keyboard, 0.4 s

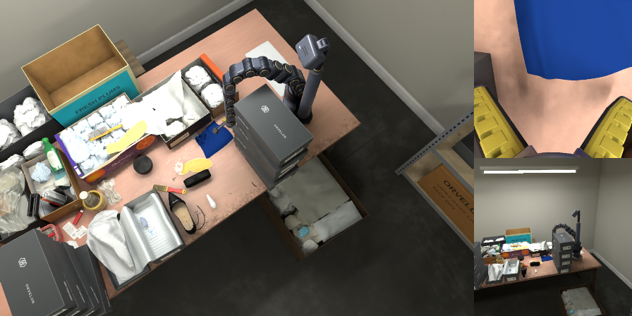R -74 1693 769, 0 100 -9, -57 7 82, 88. Camera 1721, -3 94 34, 100 3 0

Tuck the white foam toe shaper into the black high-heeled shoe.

> d33 s24
